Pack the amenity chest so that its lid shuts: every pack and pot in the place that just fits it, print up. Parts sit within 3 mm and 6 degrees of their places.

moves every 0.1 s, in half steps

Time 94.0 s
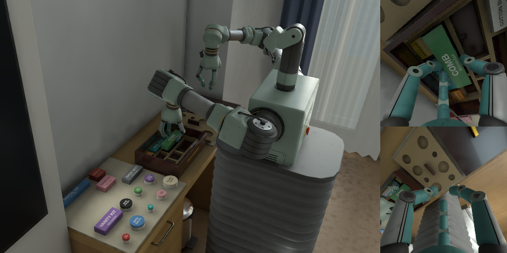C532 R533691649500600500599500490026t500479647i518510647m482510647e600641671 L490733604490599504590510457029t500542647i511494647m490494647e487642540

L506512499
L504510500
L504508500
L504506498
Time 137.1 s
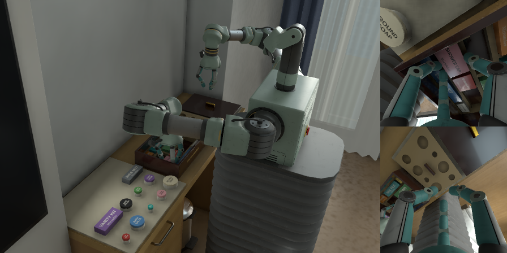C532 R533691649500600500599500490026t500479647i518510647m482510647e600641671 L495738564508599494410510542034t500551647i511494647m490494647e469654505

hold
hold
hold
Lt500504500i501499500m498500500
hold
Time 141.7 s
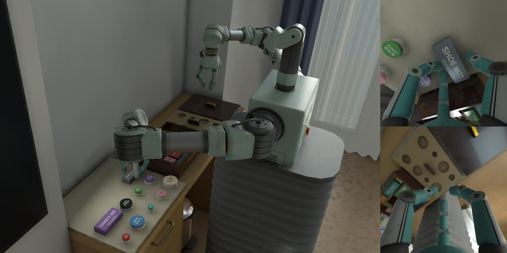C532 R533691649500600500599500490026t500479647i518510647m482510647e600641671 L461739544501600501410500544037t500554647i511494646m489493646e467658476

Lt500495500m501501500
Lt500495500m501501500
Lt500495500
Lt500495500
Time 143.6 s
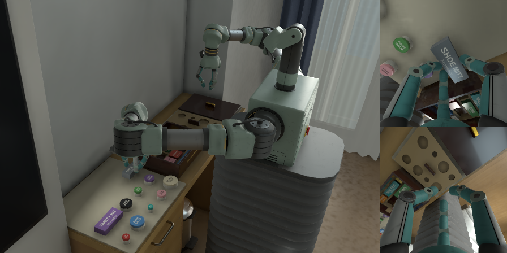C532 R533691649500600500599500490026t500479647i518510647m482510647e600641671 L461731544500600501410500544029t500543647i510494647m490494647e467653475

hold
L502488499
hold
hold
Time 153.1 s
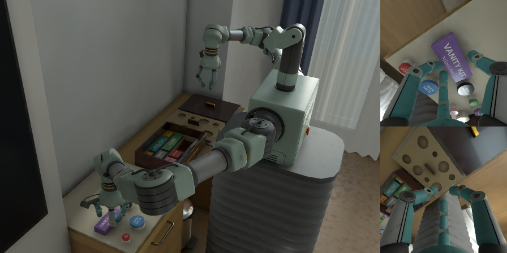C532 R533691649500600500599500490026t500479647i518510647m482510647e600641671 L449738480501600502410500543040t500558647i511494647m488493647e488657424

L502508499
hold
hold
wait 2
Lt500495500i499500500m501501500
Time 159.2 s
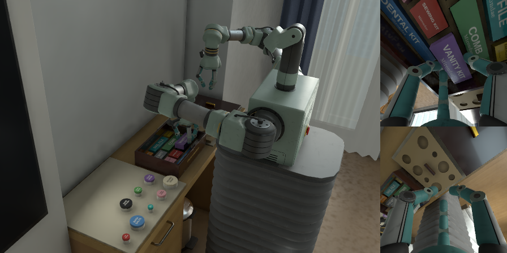C532 R533691649500600500599500490026t500479647i518510647m482510647e599641671 L512733598509600498410509543034t500550647i511494647m490494647e483652536

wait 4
L500498496
L499498494
hold
hold
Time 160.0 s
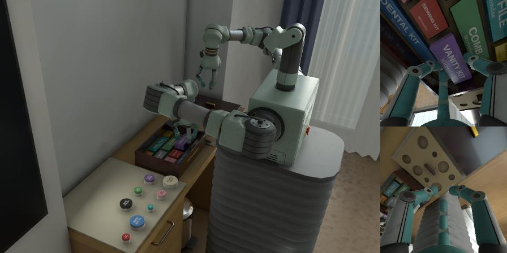C532 R533691649500600500599500490026t500479647i518510647m482510647e600641671 L512733597509600499410509543034t500550647i511494647m490494647e483652535

hold
hold
L504504500504498505500
L505510502506498508500
L508514503508498507500
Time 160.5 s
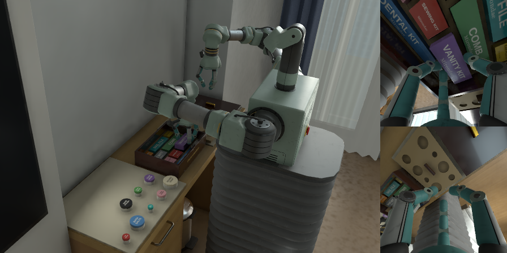C532 R533691649500600500599500490026t500479647i518510647m482510647e600641671 L512734598507600500410507543034t500550647i511494647m490494647e483652535

L505512502504498505500
L504508500
L502506499
L502504499
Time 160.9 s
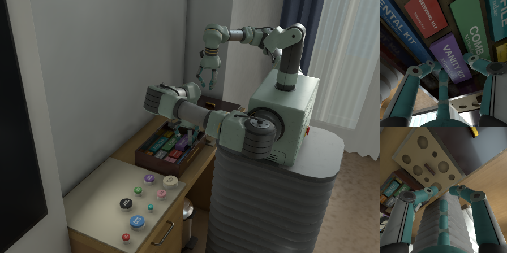C532 R533691649500600500599500490026t500479647i518510647m482510647e600641671 L512736598505600502409504542034t500550647i511494647m490494647e483653536

L502502499501500502500
L505504496504500509500
L506506495510500515500
L506504495510500515500
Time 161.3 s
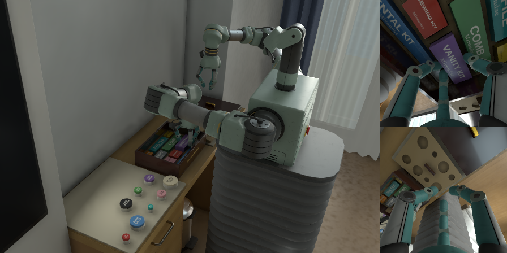C532 R533691649500600500599500490026t500479647i518510647m482510647e600641671 L513737598502600503409501542034t500550647i511494647m490494647e483653536

L505502496
hold
hold
hold
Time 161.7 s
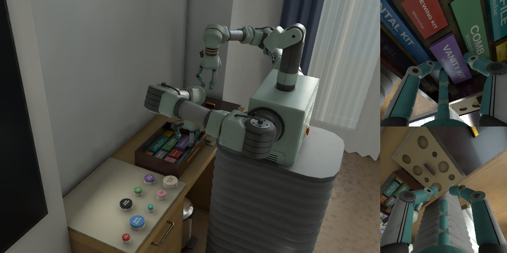C532 R533691649500600500599500490026t500479647i518510647m482510647e600641671 L513737598498600506409496542034t500550647i511494647m490494647e484653536

hold
Lt500504500i502499500m498500500
Li501499500
Lt500504500m498501500
Lt500504500m498500500
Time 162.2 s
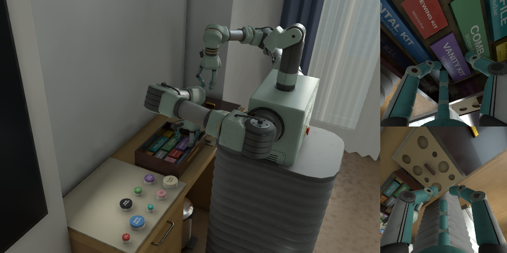C532 R533691649500600500599500490026t500479647i518510647m482510647e599641671 L513737598498600506409496542038t500554647i512493647m489494647e484653536

Lt500504500
Lm500499500
hold
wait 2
R500484496 L500482496t500490500i508496500m492495500
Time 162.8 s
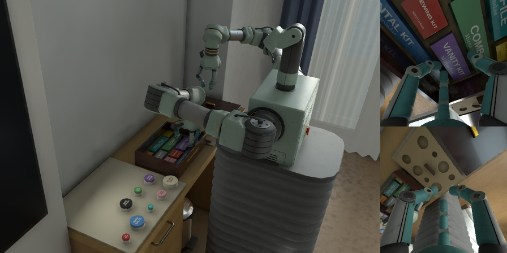C532 R533691649500600500599500490026t500479647i518510647m482510647e600641671 L513737598498600506409496542041t500558647i512493647m488493647e484653536

R496476495500496500500 L500466491t500486500
R490484494500480500500 L493448477
R483506493500462500500 L487438455498500501500t500488499m497498500
R478536491500442500500 L474438424t500488500
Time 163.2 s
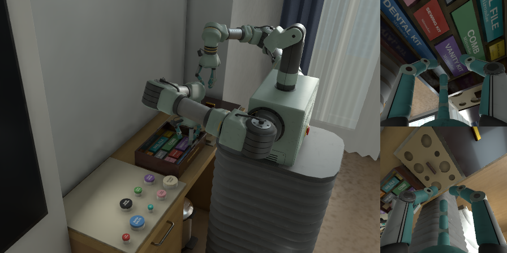C532 R531690649500600500600500501026t500479647i518510647m482510647e598639671 L512730595498600506409495542041t500541647i519489647m481489647e482648534

R471560490502428499500 L465442395497500499500t500488500
R468578489502418499500 L456454372t500488500
R465586488500414500500 L453464361t500487500
R467592487500412500500 L452474354497500499500t500498499i496502499m504502499
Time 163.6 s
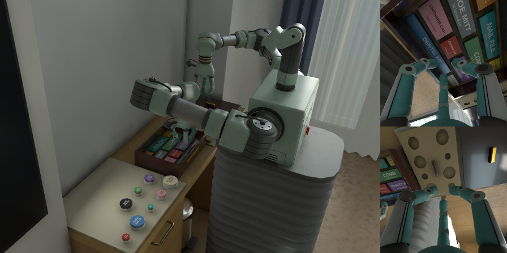C532 R526702648501600500591500542026t500479647i518510647m482510647e593643671 L505723576498600506409496542031t500526647i520489647m481489647e475640518

R467594487500412500500 L452482354t500498500i499500500m500500501
R470596488501412502500 L452488354495498498500t500498499i498501499m502501499
R471598490501416502500 L452492354t500494499i497502499m503502499
R476594492501426502500 L451494353t500499500i501500500m500500499
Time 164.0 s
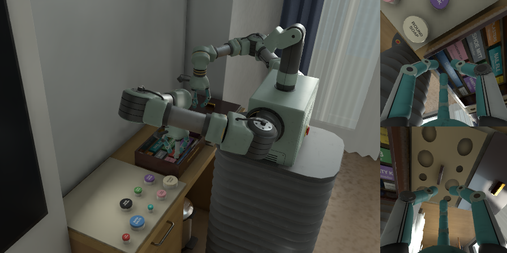C532 R521717646500600500562500578026t500479647i518510647m482510647e587648670 L497722554499600504409497541025t500523646i517490646m483490646e469638496

R480586492500440500500 L451498353t500499500i498501499m502501499
R488570493500460500500 L451502353497500499500t500500501i503498501m497498501
R495554494 L453504352495500498500
R498532496 L454508354
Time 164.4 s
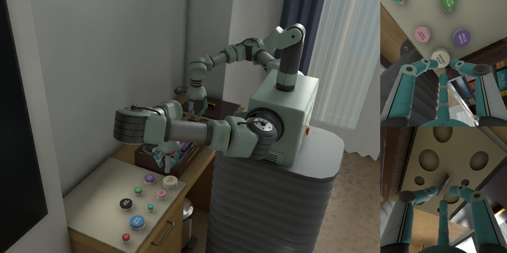C532 R519728645501600500544499590026t500479647i518510647m482510647e583653670 L489722532499600503409498541028t500523647i519489646m481489646e469639470

L452510354
L454514358497498499500
L453518363497498499500
L460526377
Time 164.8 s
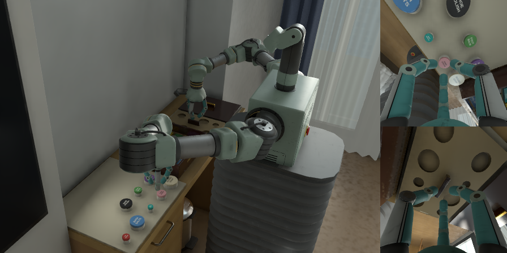C532 R519729645500600500544500590026t500479647i518510647m482510647e583654670 L482725510500600501409499541029t500523647i519489646m481489647e475643445

R502498499 L466530398496500500500
L477534429
L487534455
L496526478
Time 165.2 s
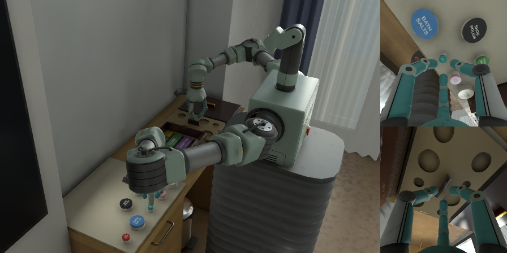C532 R519729645500600500544500590026t500479647i518510647m482510647e583655670 L478730499500600500409500541029t500523647i519489646m481489647e482648433

hold
hold
hold
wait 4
R503498501 L501498502
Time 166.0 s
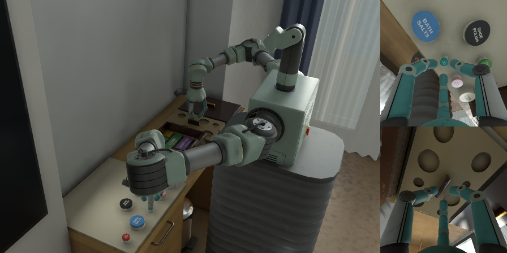C532 R519730645500600500544500590026t500479647i518510647m482510647e583655670 L478731498500600500409500541029t500523647i519489646m481489647e482649432

hold
hold
hold
R502508499
R502518499500498500500
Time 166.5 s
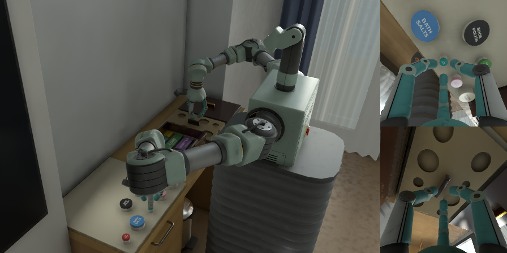C532 R519730646500600500544500590026t500479647i518510647m482510647e583655670 L478731499500600500409500541029t500523647i519489646m481489647e482649432

R500528500
R500534500
R502534499
R502530499
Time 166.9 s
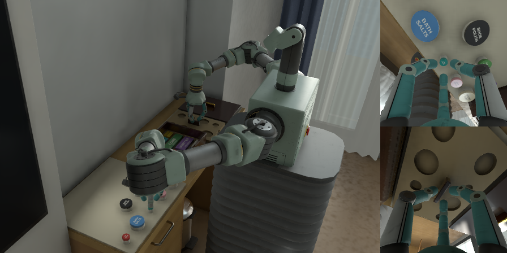C532 R519735646501600500543499590026t500479647i518510647m482510647e583657669 L478731499500600500409500541029t500523647i519489646m481489647e482649432

R502520499499500503500
R502514499
hold
hold
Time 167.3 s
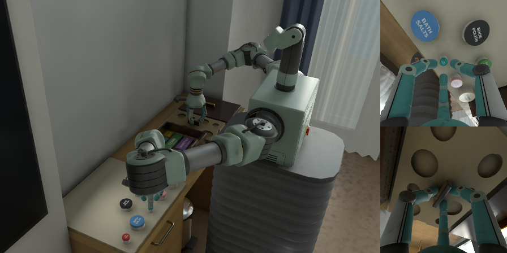C532 R519738646500600500543500590026t500479647i518510647m482510647e583659669 L478731499500600500409500541029t500523647i519489646m481489647e482649432

hold
hold
Rt500505500i495497500m505497500
hold
Rt500505500i495497500m505497500
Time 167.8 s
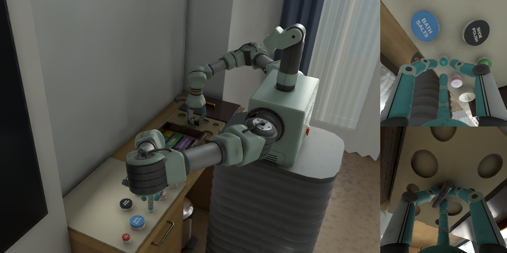C532 R519738646500600500543500590018t500483647i514508647m486508647e583659669 L478731499500600500409500541029t500523647i519489646m481489647e482649432

Rt500505500i495497500m505497500
Rt500501500i495497500m505497500
Ri494497499m501499499
Ri494496499
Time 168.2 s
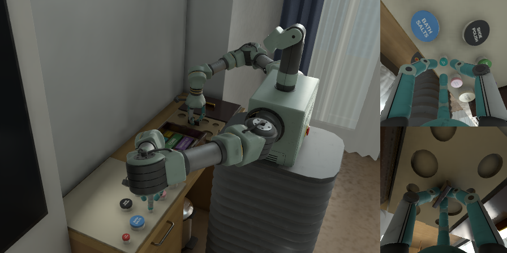C532 R519738646500600500543500590012t500483647i510507648m489507647e583659669 L478731499500600500409500541029t500523647i519489646m481489647e482649432

Ri494496499
Ri494496499
Rt500506498i494495496m505497498
Rt500513494i486490490m514492492
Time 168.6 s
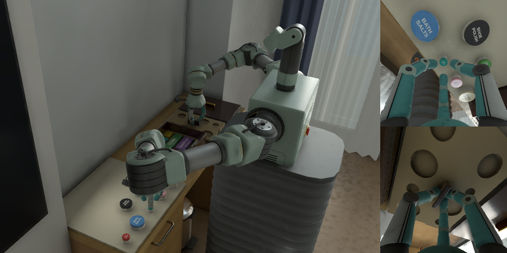C532 R519738646500600500543500590008t500484647i506506647m490506646e583659669 L478731499500600500409500541029t500523647i519489646m481489647e482649432

Rt500520489i479486482m522487485
R502494499t500521488i480485482m520487485
R502488499m520487486
R502476499t500520489i481485484
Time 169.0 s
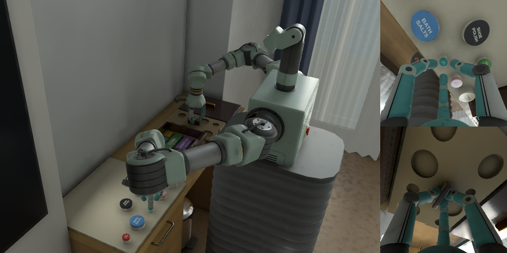C532 R519738646500600500543500590004t500485646i504505645m493505644e583659669 L478731499500600500409500541029t500523647i519489646m481489647e482649432

R502462499
R502446499
R502430499
R502422499
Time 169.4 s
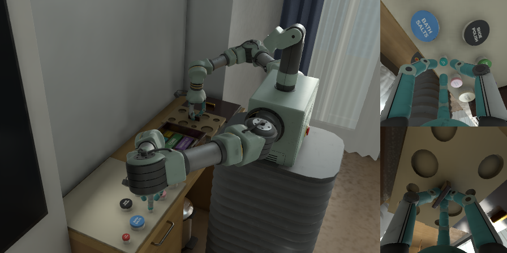C532 R519730646500600500543500590004t500485646i504505646m493505645e584656670 L478731499500600500409500541029t500523647i519489646m481489647e482649432

R502420499
R502426499
R504438498
R502454499
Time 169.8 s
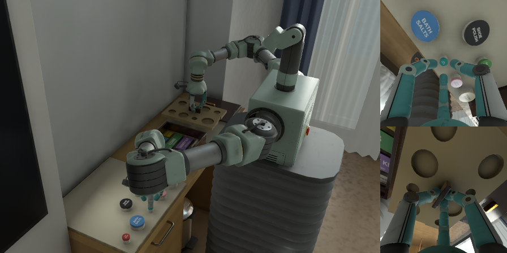C532 R519720646499600500543500590004t500485646i504505646m493505645e585650670 L478731499500600500409500541029t500523647i519489646m481489647e482649432

R502472499
Ri482485485
R502492499
hold
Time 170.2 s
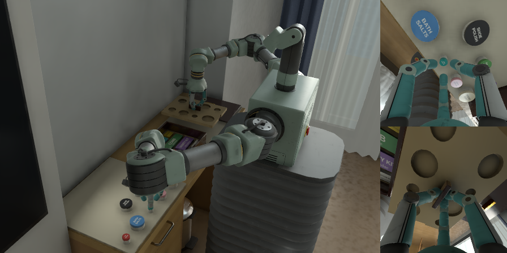C532 R519718646500600500543500590004t500485646i504505646m494505645e585649670 L478731499500600500409500541029t500523647i519489646m481489647e482649432

hold
R498484487
R491470473500502500500
R480458450500510500500
R472456429502524499500
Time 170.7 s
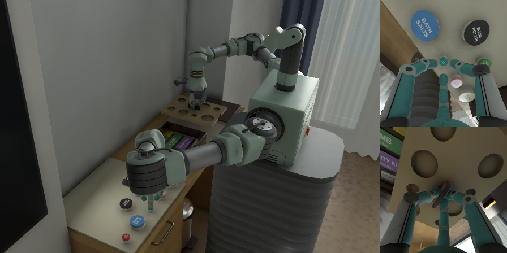C532 R518715643500600500544500590004t500485646i504505646m494505645e583647669 L478731499500600500409500541029t500523647i519489646m481489647e482649432

R465462410502544499500 L502498499
R462470398502562499500
R460482395500574500500i479486483
R460490395500580500500
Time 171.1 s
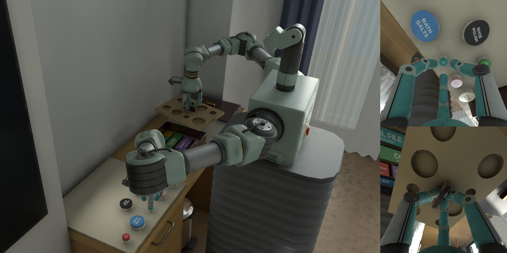C532 R512710629500600501566499575004t500485646i504505646m494505645e572646665 L478731499500600500409500541029t500523647i519489646m481489647e482649432

R461496397500584500500
R462498398501584502500
R463500400501584502500
R464504402501584502500
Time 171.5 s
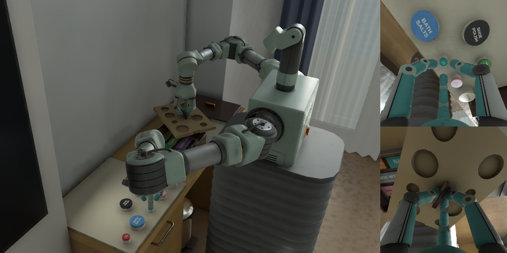C532 R506710613500600501592499539004t500485646i504505646m493505645e558649659 L478731499500600500409500541029t500523647i519489646m481489647e482649432

R465506406501584502500
R466508407500584500500
R468508411501584502500
R469510417501582502500
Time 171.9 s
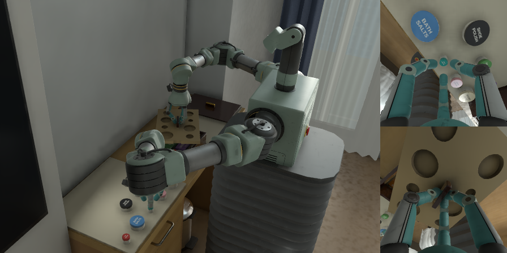C532 R500712599501600501600499496004t500485646i504505646m493505645e546654651 L478731499500600500409500541029t500523647i519489646m481489647e482649432

R474512428501572502500
R481514443501560502500
R487514460500542500500
R495514476
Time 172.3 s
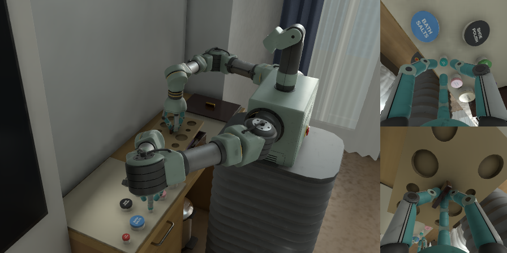C532 R496714589501600502593500462004t500485646i504505646m493505645e538658643 L477732498500600500409500541029t500523647i519489646m481489647e482649432

R497510488500512500500
hold
hold
hold
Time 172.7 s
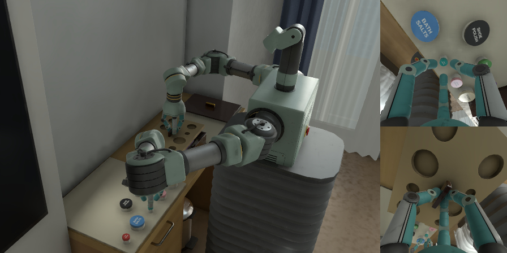C532 R495716587501600502590500457004t500485646i504505646m493505645e537660642 L478731499500600500409500541029t500523647i519489646m481489647e482649432

hold
hold
hold
R505496502
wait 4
R503504501
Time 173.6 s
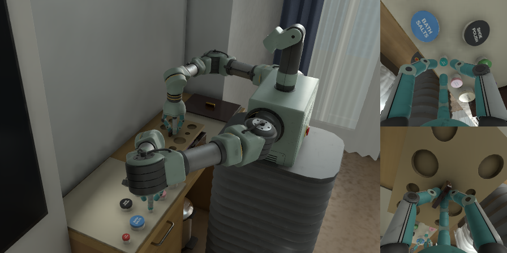C532 R495716587501600502591500457004t500485646i504505646m493505645e537660642 L478731498500600500409500541029t500523647i519489646m481489647e482649432

R504514503500498500500
R504520503
R504520503
R504516500
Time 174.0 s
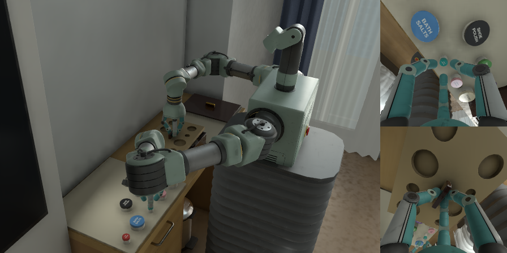C532 R495719588501600502591500458004t500485646i504505646m493505645e538661642 L478731498500600500409500541029t500523647i519489646m481489647e482649432

R504514500
R503510501
R502508499
R500506500
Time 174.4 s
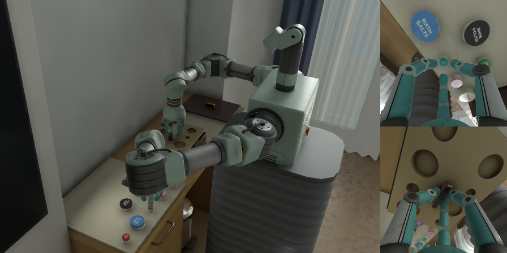C532 R495721587501600502591500458004t500485646i504505646m493505645e538663642 L478731498500600500409500541029t500523647i519489646m481489647e482649432

R499506498
R500506500
R502508499501500502500
R503512501
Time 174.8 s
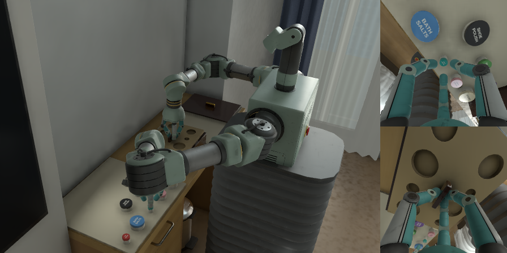C532 R495723587501600502591500458004t500485646i504505646m493505645e538664642 L478731498500600500409500541029t500523647i519489646m481489647e482649432

R505518502500500504500
R505524502
R505528502498500505500
R505528502
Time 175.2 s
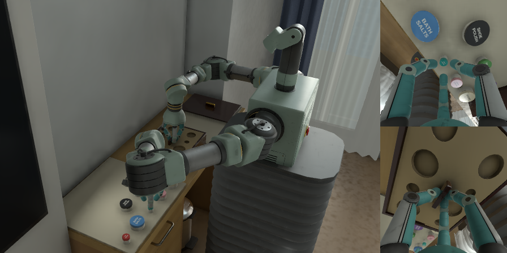C532 R495727587499600502591502458004t500485646i504505646m493505645e538667642 L478731498500600500409500541029t500523647i519489646m481489647e482649432

R504526500
R504522500
R503518501
R503512501
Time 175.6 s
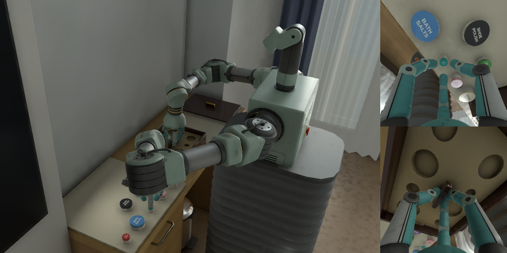C532 R495731587498600501591502458004t500485646i504505646m493505645e539670642 L478731498500600500409500541029t500523647i519489646m481489647e482649432

R503510501
hold
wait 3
R503498501t500510495i489492492m510493493
Rt500501500i499500500m501500500
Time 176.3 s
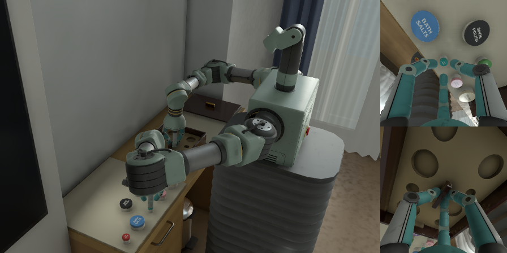C532 R495732587498600501591502458007t500484647i505506646m493506645e539671642 L478731498500600500409500541029t500523647i519489646m481489647e482649432

Rt500499500i501501500m499501500
Rt500498500i502501500m498501500
Rt500497499i503501499m497501499
Rt500492499i511505499m492503500
Rt500491500i516506500m489505501
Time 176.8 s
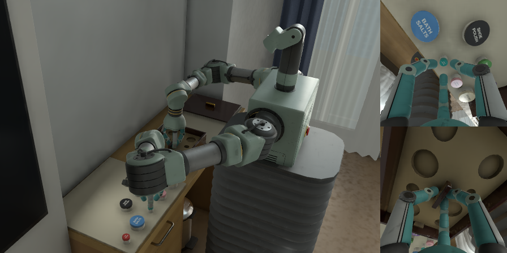C532 R495733587498600501591502458018t500478646i511509645m488508645e539671642 L478732498500600500409500541029t500523647i519489646m481489647e482649432

Rt500495500i513505501
Rt500500501i507502501
Rt500502500m497501501
R503492501t500501500
